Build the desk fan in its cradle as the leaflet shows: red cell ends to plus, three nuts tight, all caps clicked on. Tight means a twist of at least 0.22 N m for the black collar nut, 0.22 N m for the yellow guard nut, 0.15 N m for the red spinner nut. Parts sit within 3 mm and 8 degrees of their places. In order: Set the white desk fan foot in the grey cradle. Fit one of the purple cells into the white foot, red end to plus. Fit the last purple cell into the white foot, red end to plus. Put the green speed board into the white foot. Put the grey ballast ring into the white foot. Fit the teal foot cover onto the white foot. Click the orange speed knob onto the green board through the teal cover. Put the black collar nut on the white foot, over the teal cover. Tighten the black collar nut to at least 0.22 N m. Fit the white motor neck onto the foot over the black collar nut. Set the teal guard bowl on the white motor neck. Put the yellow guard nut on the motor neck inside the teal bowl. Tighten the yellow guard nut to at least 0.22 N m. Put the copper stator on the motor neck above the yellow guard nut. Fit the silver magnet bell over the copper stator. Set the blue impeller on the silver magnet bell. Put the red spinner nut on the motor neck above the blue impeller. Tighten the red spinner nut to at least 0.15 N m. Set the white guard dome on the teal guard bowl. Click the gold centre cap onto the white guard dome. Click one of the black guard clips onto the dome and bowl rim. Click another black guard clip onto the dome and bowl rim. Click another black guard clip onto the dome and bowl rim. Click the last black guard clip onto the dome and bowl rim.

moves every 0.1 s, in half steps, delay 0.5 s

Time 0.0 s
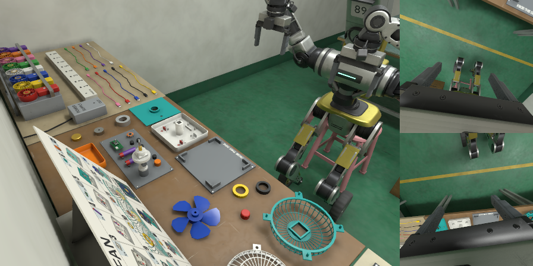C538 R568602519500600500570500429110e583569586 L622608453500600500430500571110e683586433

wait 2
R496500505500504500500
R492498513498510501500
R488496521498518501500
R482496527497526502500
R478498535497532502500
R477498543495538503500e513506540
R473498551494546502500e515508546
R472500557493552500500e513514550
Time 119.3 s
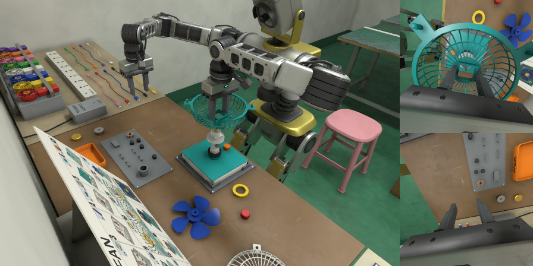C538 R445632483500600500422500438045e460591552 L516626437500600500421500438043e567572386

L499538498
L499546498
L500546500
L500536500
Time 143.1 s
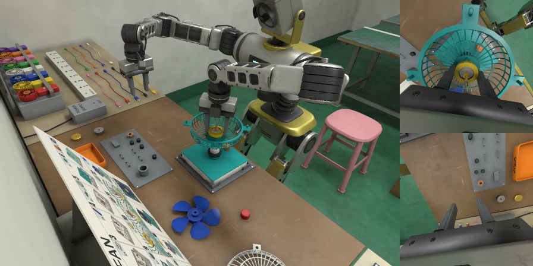C538 R445632483500600500422500438045e460592552 L516642437500600500596500474051e566569388

L500500500500606500500
L500500500500614500500
L500500500500614500500e498518494
L500500500500614500500
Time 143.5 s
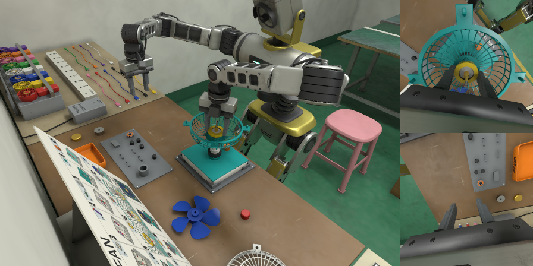C538 R445632483500600500422500438045e460592552 L516642437500600500591500459051e565570388

L500500500500614500500
L500500500500614500500
L500500500500614500500e496512498
L500500500500614500500
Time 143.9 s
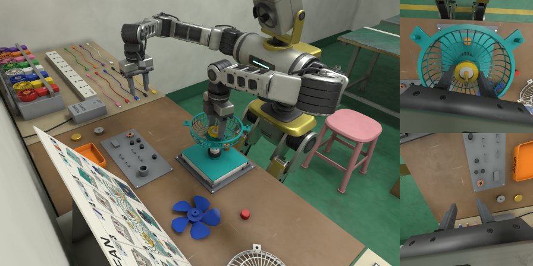C538 R445632483500600500422500438045e460592552 L516642437500600500536500407051e565575386

L500500500500614500500
L500500500500614500500
L500500500500614500500
L500500500500614500500
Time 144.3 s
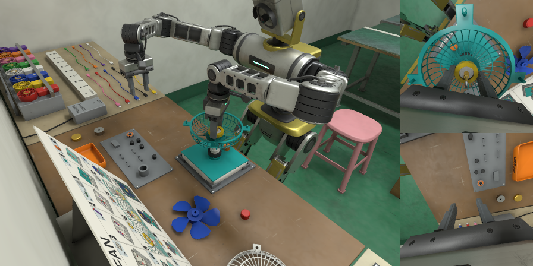C538 R445632483500600500422500438045e460592552 L516642437500600500455500411051e564579385

L500500500500614500500e497510500
L500500500500616500500
L500500500500616500500
L500500500500614500500
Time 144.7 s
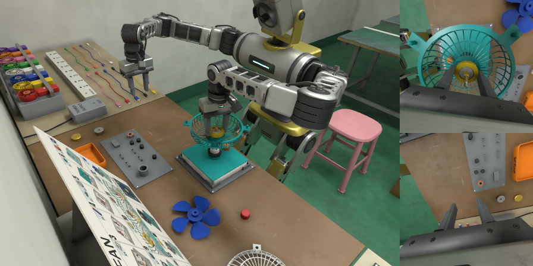C538 R445632483500600500422500438045e460591552 L516643437500600500404500473051e564583384

L500500500500614500500
L500500500500614500500e500504500
L500500500500612500500
L500500500500608500500
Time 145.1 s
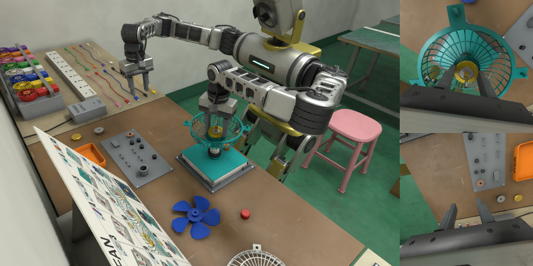C538 R445632483500600500422500438045e460591552 L516643437500600500411500545051e563586383

L500500500500596500500
L500500500500558500500
hold
L500500500500504500500
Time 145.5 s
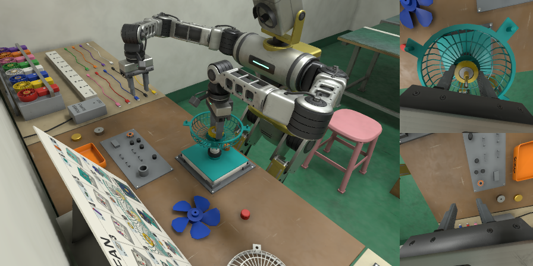C538 R445632483500600500422500438045e460592552 L516643437500600500483500599051e563589383

hold
hold
L500500500500500500514
L500500500500494500509
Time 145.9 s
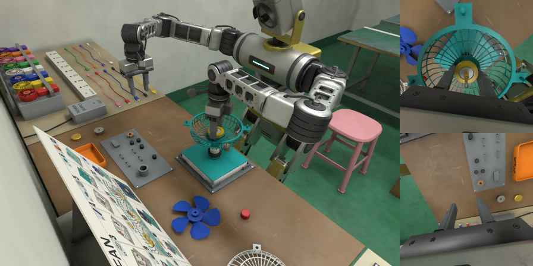C538 R445632483500600500422500438045e460592552 L515643437500600500537500593051e563591383

L500500500500466500500
L500500500500436500500
L500500500500410500500
L500500500500394500500e501484502
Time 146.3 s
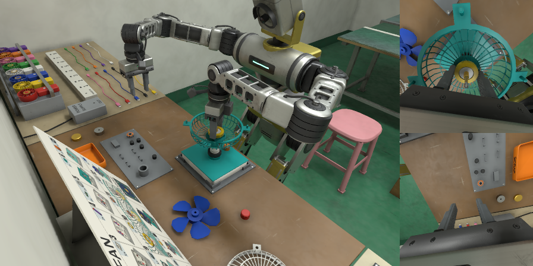C538 R445632483500600500422500438045e460592552 L515643437500600500538500592051e563591383

L500500500500386500500
L500500500500386500500
L500500500500386500500
L500500500500386500500e501482504
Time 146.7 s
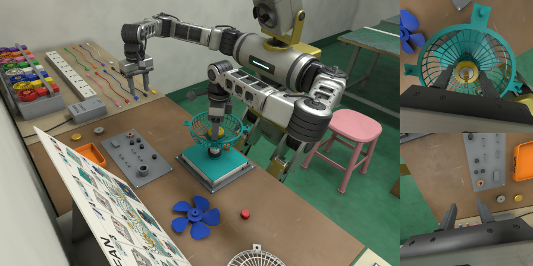C538 R445632483500600500422500438045e460592552 L515643437500600500515500599060e563590383

L500500500500386500500
L500500500500386500500
L500500500500386500500
L500500500500386500500
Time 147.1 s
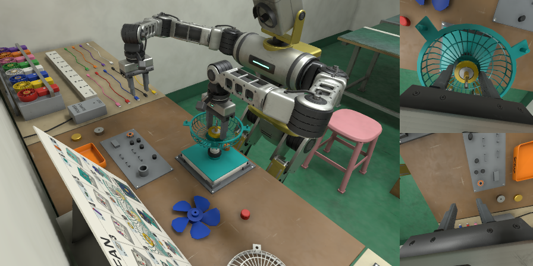C538 R445632483500600500422500438045e460592552 L516643437500600499432501573060e563588383

L500498500500386500500
L500498500500386500500e505476504
L500500500500386500500
L500500500498386501500
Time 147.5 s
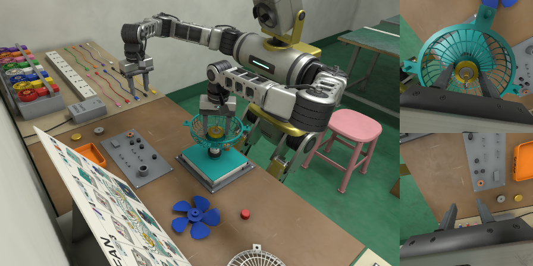C538 R445632483500600500422500438045e460592552 L516643437501600500400501498060e563584384

L500500500498386501500
L500500500500386500500
L500500500500386500500
L500500500500386500500e505476507
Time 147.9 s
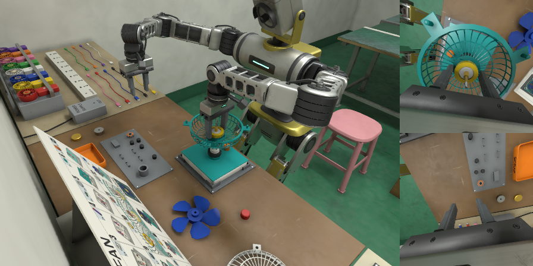C538 R445632483500600500422500438045e460592552 L515643437501600500435501424060e564581384

L501500502500386500500
L500500500500386500500
L500500500500392500500
L500500500500406500460
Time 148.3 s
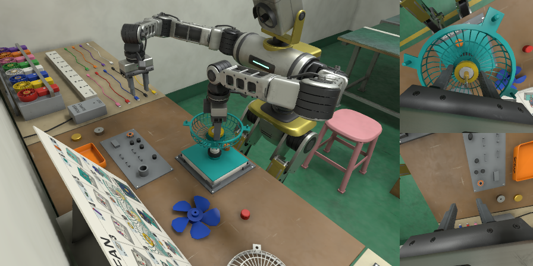C538 R445632483500600500422500438045e460592552 L516643437500600501512501401060e564578385

L500500500500442500460
L500500500500478500460
L500500500500498500490
L500500500500506500490
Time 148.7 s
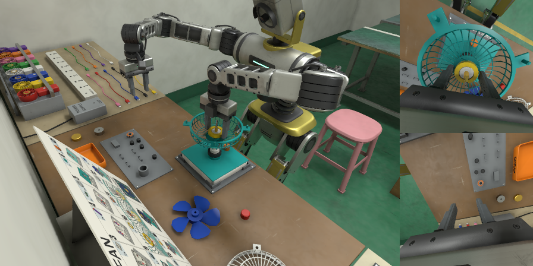C538 R445632483500600500422500438045e460592552 L516643437500600501576500435060e565573386

L500500500500532500490
L500500500500562500500
L500500500500588500500
L500500500500604500500e497514495
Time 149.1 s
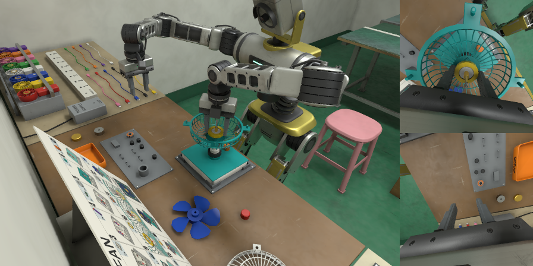C538 R445632483500600500422500438045e460592552 L516643437500600500597500475051e565571387

L500500500500610500500
L500500500500610500500
L500500500500610500500
L500500500500610500500
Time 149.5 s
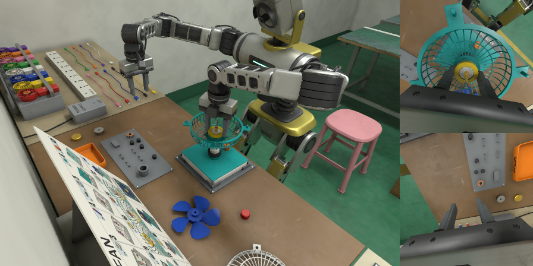C538 R445632483500600500422500438045e460592552 L516643437500600501584500446051e565572387

L500500500500610500500
L500500500500612500500e499514496
L500500500500612500500
L500500500500610500500
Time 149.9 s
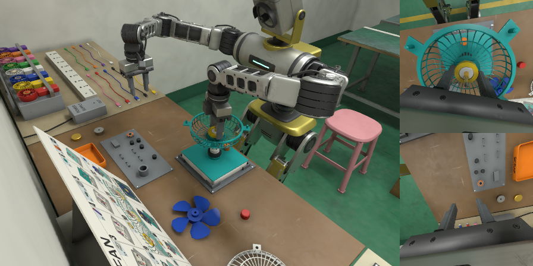C538 R445632483500600500422500438045e460591552 L516643437500600501530501405051e565576385

L500500500500610500500
L500500500500610500500e499508498
L500500500500610500500
L500500500500612500500
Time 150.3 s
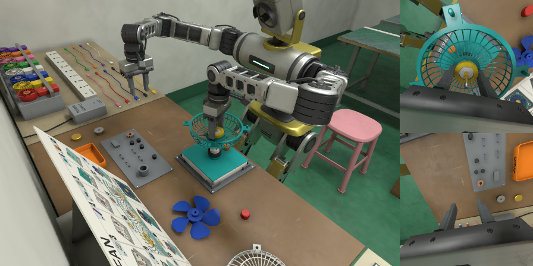C538 R445632483500600500422500438045e460591552 L516643437500600500442500418051e564580384

L500500500500612500500
L500500500500610500500
L500500500500604500500
L500500500500592500500e500508497
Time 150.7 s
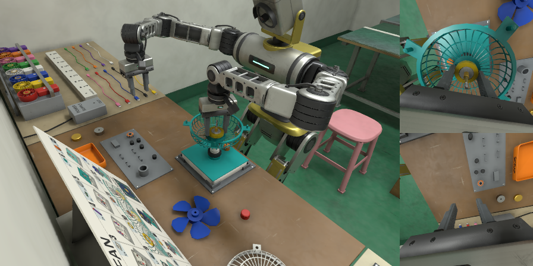C538 R445632483500600500422500438045e460592552 L516643437500600500401500485051e563584384

L500500500500556500500
L500500500500520500500
hold
hold
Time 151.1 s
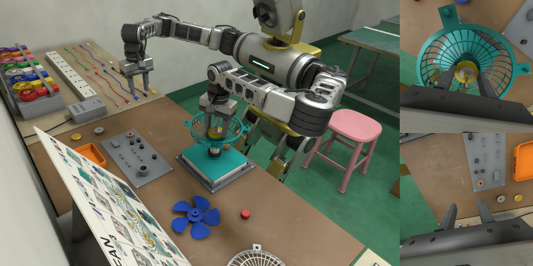C538 R445632483500600500422500438045e460592552 L516643437500600499421500561051e563587383

L500500500500514500500
L500500500500530500500
L500500500500542500500
L500500500500546500500
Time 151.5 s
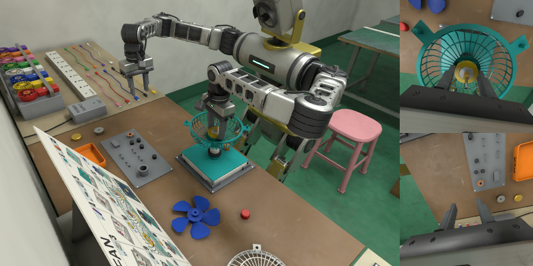C538 R445632483500600500422500438045e460591552 L516643437500600499446500584051e563588383

L500500500500548500500
L500500500500550500500
L500500500500550500500
L500500500500550500500e502500499
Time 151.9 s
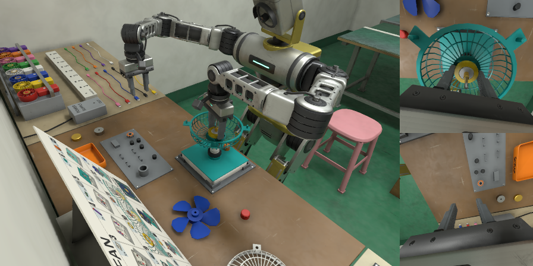C538 R445632483500600500422500438045e460591552 L516643437500600499458500591051e563588383

L500500500500550500500
L500500500500500500500
hold
hold
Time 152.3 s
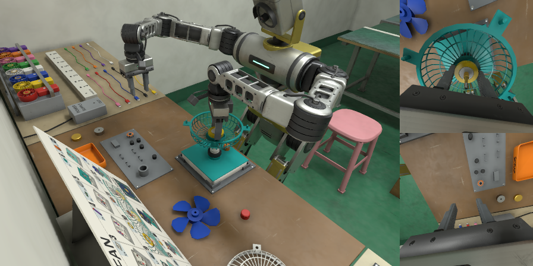C538 R445632483500600500422500438045e460591552 L516643437500600500493500600051e563590383

hold
hold
hold
L500500500500504500500
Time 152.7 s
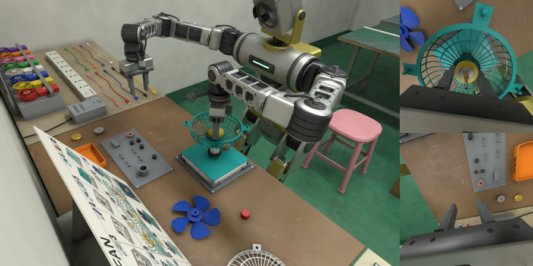C538 R445632483500600500422500438045e460592552 L516643437499600500507500600050e563590383

L500500500500508500500
L500500500500508500500
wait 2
L500500500500502500515
L500500500500502500510
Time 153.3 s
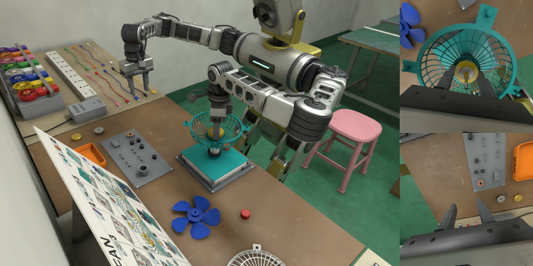C538 R445632483500600500422500438045e460592552 L516643437499600500507500600050e563590383

hold
hold
hold
hold
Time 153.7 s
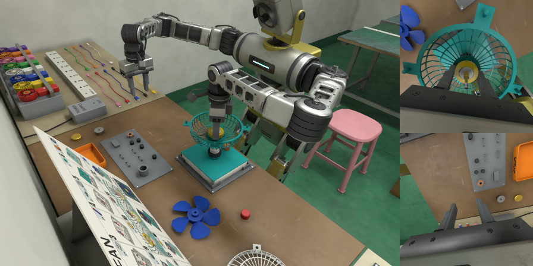C538 R445632483500600500422500438045e460592552 L516643437499600500510500600050e563590383

L500500500500466500500
L500500500500428500500
L500500500500402500500
L500500500500390500500
L500500500500384500500e501484502
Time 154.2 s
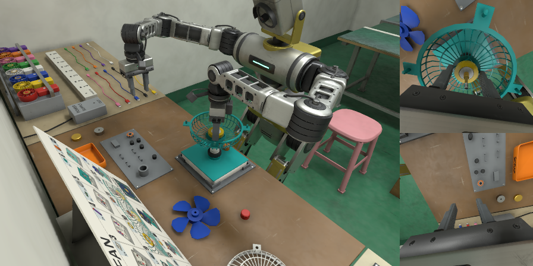C538 R445632483500600500422500438045e460592552 L516643437499600500510500599060e563590383

L500500500500382500500
L500500500500380500500
L500500500500382500500
L500500500500388500500
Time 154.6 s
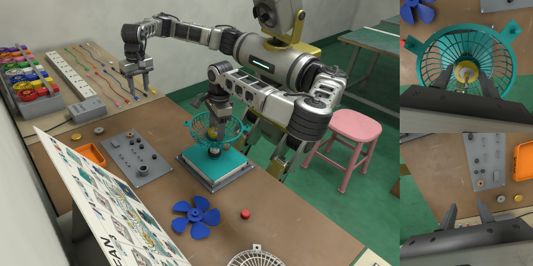C538 R445632483500600500422500438045e460592552 L515643437500600499458500591060e563589383

L500500500500402500460e502482503
L500500500500440500460
L500500500500476500460
L500500500500496500490
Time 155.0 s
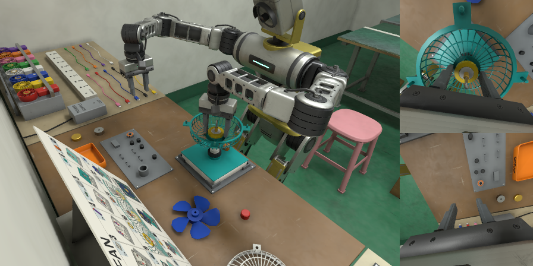C538 R445632483500600500422500438045e460591552 L515643437500600499403500526060e563587383

L500500500500502500490
L500500500500508500490
L500500500500514500500
L500500500500518500500
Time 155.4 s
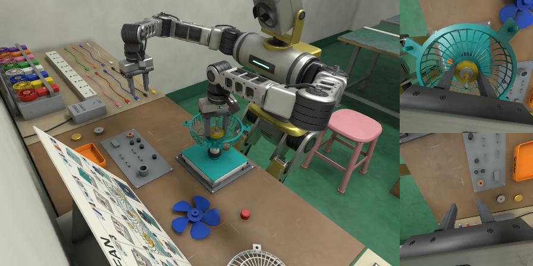C538 R445632483500600500422500438045e460591552 L516643437501600500404501471050e563584384

L500500500500520500500
hold
L500498500500506500500
hold
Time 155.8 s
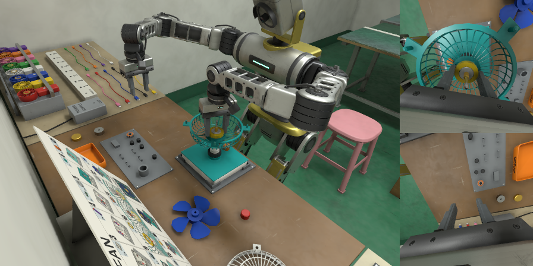C538 R445632483500600500422500438045e460591552 L516643437501600500404501471050e563584384

hold
hold
hold
hold
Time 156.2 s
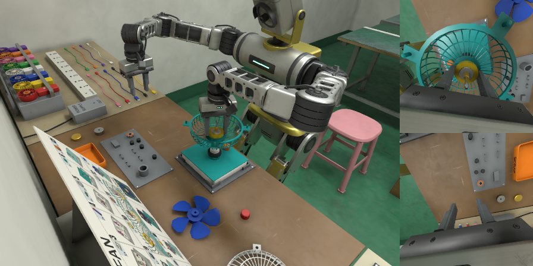C538 R445632483500600500422500438045e460591552 L516643437501600500402501482050e563584384

hold
L500496500500516500500
L500496500500532500500
L500496500500546500500
L500496500500554500500
L500500500500488500490
L500502500500464500490
L500502500500482500490
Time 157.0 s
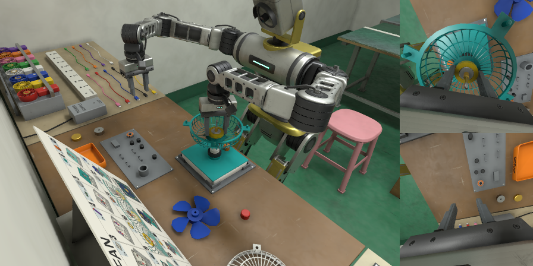C538 R445632483500600500422500438045e460591552 L515643437501600500401501486050e563585384

hold
hold
L500502500500504500500
L500502500500508500500
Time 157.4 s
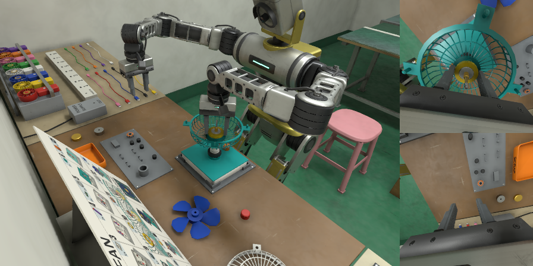C538 R445632483500600500422500438045e460591552 L515643437500600499400500503052e563586383

L500502500500510500500
hold
hold
L500502500500502500515
R500504500 L500498500500502500509
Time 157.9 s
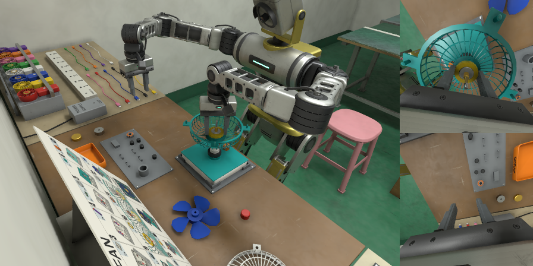C538 R445632483500600500422500438045e460591552 L515643437500600499400500495050e563585383

R500524500 L499478496500500500500
R500552500 L499456488500496500500
R500588500 L499444467500488500500
R500614500 L496446442500478500500
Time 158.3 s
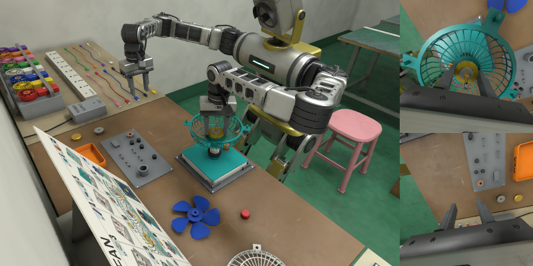C538 R445632483500600500422500438045e460591552 L515643437500600499400500497050e563586383

R501620502 L493456417500468500500
R503610500 L493470400500462500478e552488480
R502582499 L494486391500458500500
R502554499 L492496388500458500500
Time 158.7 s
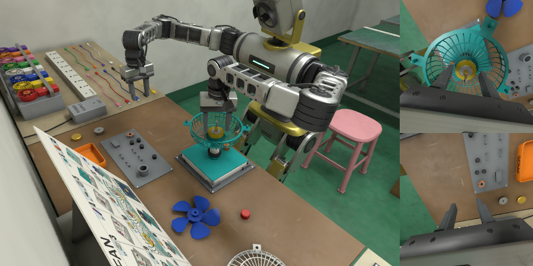C538 R445640483500600500422500438045e460593553 L515637435500600499400500495059e564584383

R500526500 L492506385500456500500
L492512388500458500500
L493516414500468500500
L497520448498480501500
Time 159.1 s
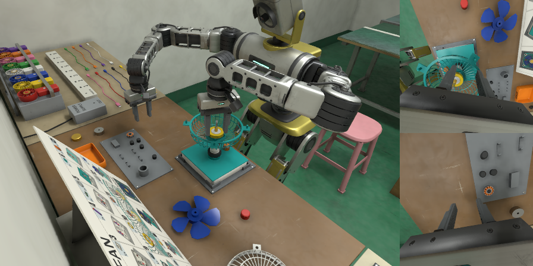C538 R445662483500600500422500438045e460602554 L514629420500600500403500475045e574580380

L498514477497490500500
R500500500
hold
hold
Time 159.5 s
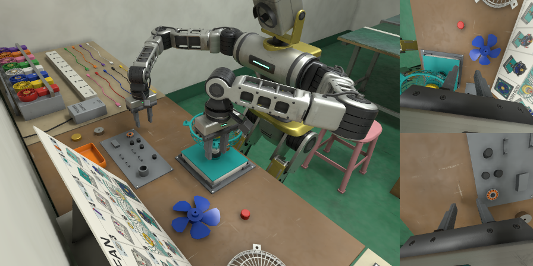C538 R445669483500600500422500438045e460605553 L513630393500600501418501443037e582583376

B501500500
B510500500
B524500500
B536500500
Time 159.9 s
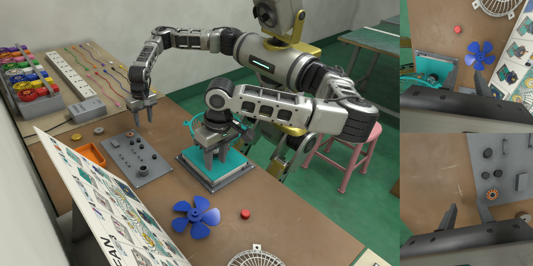C538 R445669483500600500422500438045e460605553 L512633389501600500422501438037e583585376

B539500500
B531500500
hold
hold
hold
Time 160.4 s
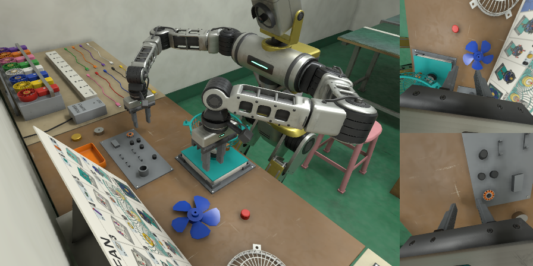C538 R442669481500600500422500438045e457605550 L509632387500600500421500438037e579584373

hold
hold
hold
hold
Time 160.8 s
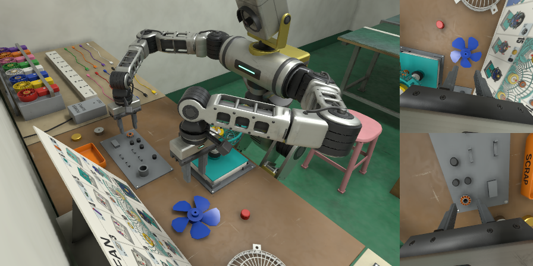C538 R432669472500600500422500438045e447605543 L499633378501600500422501438037e569584365

R499516498
R497532500
R498540501
R500534500
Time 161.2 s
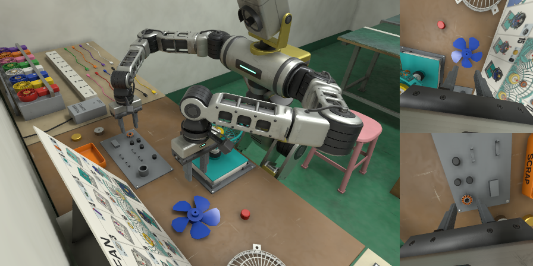C538 R432669473500600500422500438045e447605543 L499633379501600500421500438037e570584366

R500520500
R500508500
hold
R500500500500500500460
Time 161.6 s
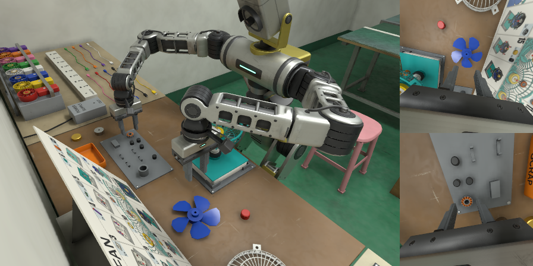C538 R432671473500600500422500438045e447606543 L500633379501600500421500438037e570584366

R500500500500500500460
R500500500500500500463
hold
hold
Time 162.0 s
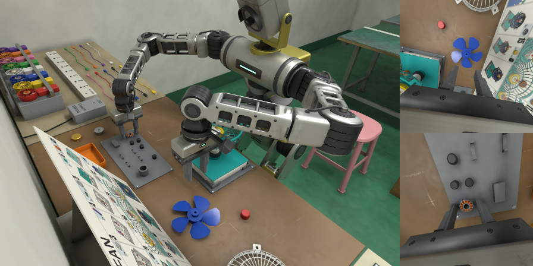C538 R432677473500600500422500438045e447608542 L499633379501600500421500438037e570584366

hold
R508480497 L500524500
R519460492 L500552500
R544444479 L500586500
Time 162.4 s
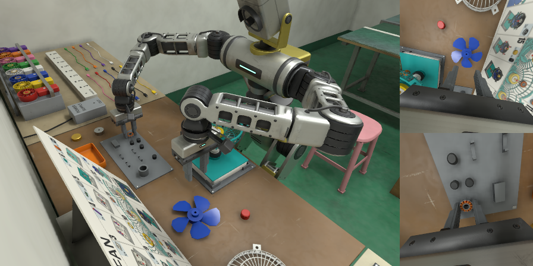C538 R432677473500600500422500438028e447608542 L499633379501600500421500438037e570584366

R569436469 L499606498
R586428462 L499612498
R592424460 L500602500
R594424460e490468451 L500578500
R596424459e493460441 L500552500500498503500
